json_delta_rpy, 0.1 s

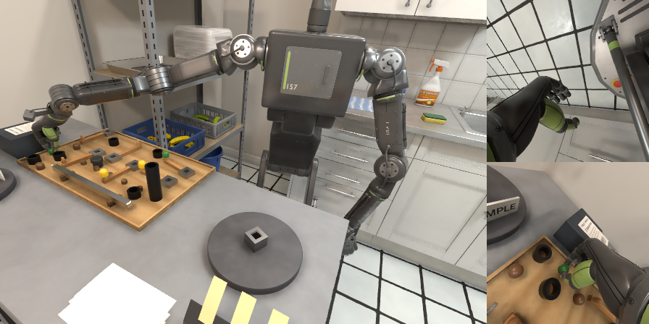R 317 -829 879, -1 -3 -100, -7 -100 3, 5, tips 15 33 124, 16 61 125, 7 44 70, -10 40 62, -21 40 56. L 44 282 462, -87 5 -50, -47 -40 79, 50, tips 15 -14 125, 21 -79 126, 4 -80 125, -12 -80 122, -28 -82 109. Base. Camera 928 -41 1327, -85 -15 -51, -21 97 7

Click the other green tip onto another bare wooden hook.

{"right": {"position": {"x": 0.3, "y": -0.2, "z": 2.4}, "grip": 0.00, "middle": {"middle_x": 0.0, "middle_y": 0.1, "middle_z": -1.6}, "ring": {"ring_x": 0.0, "ring_y": 0.0, "ring_z": -1.5}, "little": {"little_x": 0.1, "little_y": 0.2, "little_z": -1.0}}}
